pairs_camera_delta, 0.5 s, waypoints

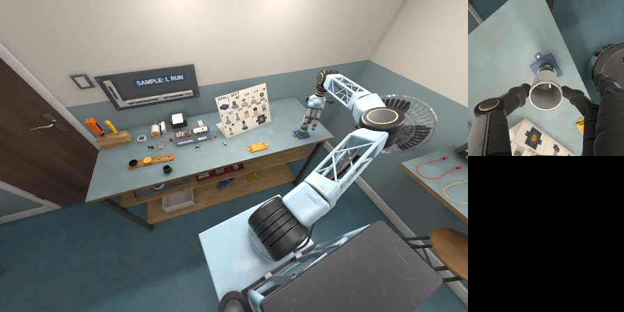R 523 -267 1092, 1 61 79, -27 76 -59, 54, tips 0 -40 176, 30 98 175, 0 37 178, -30 95 176. Base. Camera 857, 0 -61 -79

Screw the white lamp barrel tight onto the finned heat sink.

position x=-1 y=+4 z=+5 grip=-15 thumb thumb_x=+0 thumb_y=+6 thumb_z=-1 index index_x=+0 index_y=-3 index_z=+1 middle middle_x=+0 middle_y=-9 middle_z=-2 ring ring_x=+0 ring_y=+0 ring_z=+0 | base forward=+0 left=+0 turn_left=+0.0
